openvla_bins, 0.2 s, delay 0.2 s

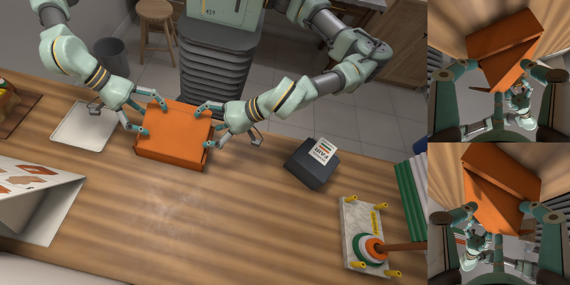R -186 -76 617, 58 48 66, 21 -87 45, 83, tips 0 -50 147, 43 25 147, -43 25 147. L -15 -41 621, -73 24 63, -9 89 -44, 85, tips 0 50 147, 43 -25 147, -44 -26 147. Base. Camera 633, 11 -48 -87

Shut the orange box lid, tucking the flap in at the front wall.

123 108 124 132 131 169 140 128 124 129 134 131 129 123 131 129 123 143 125 134 138 130 145 128 128 128 128 128 128 128 128 128 128 128 128
